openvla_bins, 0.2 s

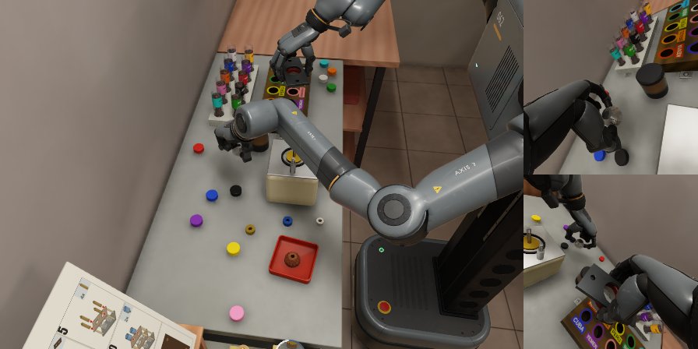R 84 -273 1050, 1 65 76, -98 15 -11, 52, tips 17 9 124, 26 78 125, 6 77 125, -14 43 57. L -65 -58 1027, 2 65 76, 65 56 -51, 18, tips 17 -22 107, 26 -69 108, 6 -45 64, -13 -42 57. Base. Camera 1642, -2 -65 -76

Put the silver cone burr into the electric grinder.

128 128 128 128 128 128 99 128 128 128 128 128 128 128 128 128 128 128 128 149 121 108 127 110 107 8 128 128 128 128 128 128 128 128 128 128 128 128 128 128 128
